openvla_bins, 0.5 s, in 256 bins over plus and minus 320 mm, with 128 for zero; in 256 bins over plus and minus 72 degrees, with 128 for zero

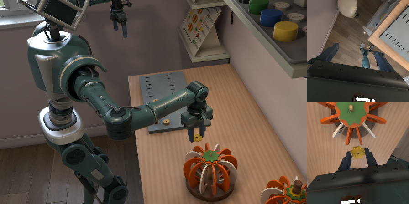R 165 130 1299, 7 80 60, -86 35 -37, 40. L -184 -396 1915, 7 80 59, 50 48 -72, 110. Base. Camera 1902, -7 -81 -59

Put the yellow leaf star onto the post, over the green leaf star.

138 135 105 128 134 133 2 128 128 128 128 128 128 255 128 128 128
